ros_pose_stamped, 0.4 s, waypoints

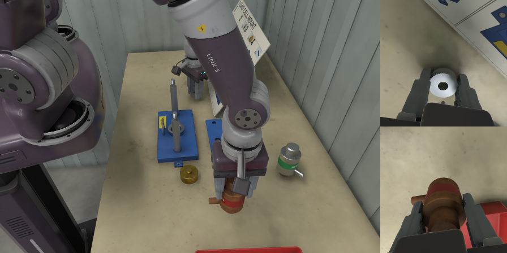R 354 -350 136, -1 1 -100, 95 -31 -1, 52. L 469 155 26, 0 0 -100, 23 -97 0, 35. Base. Camera 158 -638 618, 25 70 -67, 93 -36 -2
right_pose: {position: {x: 0.3545, y: -0.3505, z: 0.1363}, orientation: {x: -0.808, y: -0.589, z: 0.001, w: 0.005}}
right_gripper: {position: 0.0516}
left_pose: {position: {x: 0.4690, y: 0.1545, z: 0.0256}, orientation: {x: -0.993, y: -0.117, z: 0.000, w: 0.002}}
left_gripper: {position: 0.0351}
base: {forward: 0.0000, left: 0.0000, turn_left: 0.000}

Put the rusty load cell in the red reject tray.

right_pose: {position: {x: 0.3087, y: -0.4454, z: 0.1391}, orientation: {x: -0.811, y: -0.585, z: 0.002, w: 0.006}}
right_gripper: {position: 0.0340}
left_pose: {position: {x: 0.4686, y: 0.1545, z: 0.0261}, orientation: {x: -0.993, y: -0.117, z: 0.000, w: 0.001}}
left_gripper: {position: 0.0254}
base: {forward: 0.0000, left: 0.0001, turn_left: 0.000}
